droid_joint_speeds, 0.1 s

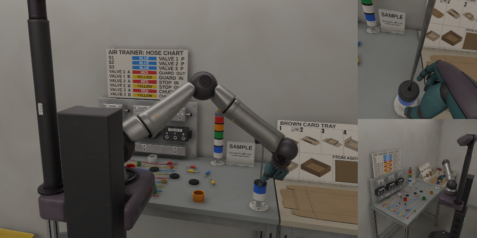R joints 55 59 -31 75 79 71 -83, 363 -485 123, 16 39 -91, 92 -40 -1, 42, tips 15 7 125, 14 84 125, 7 44 71, -10 41 62, -22 40 57. Torso joints 762. Base. Camera -801 -381 641, 95 20 -24, 21 -98 1

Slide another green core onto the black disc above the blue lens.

[0.17, -0.22, -0.05, 0.30, -0.15, 0.24, -0.34, 0.57, 0.000, 0.000, 0.000, 0.000, 0.000, 0.000, 0.000, 0.000, 0.000, 0.000, 0.000, 0.000, 0.000, 0.000, 0.000, 0.000, 0.000, 0.000, 0.00]
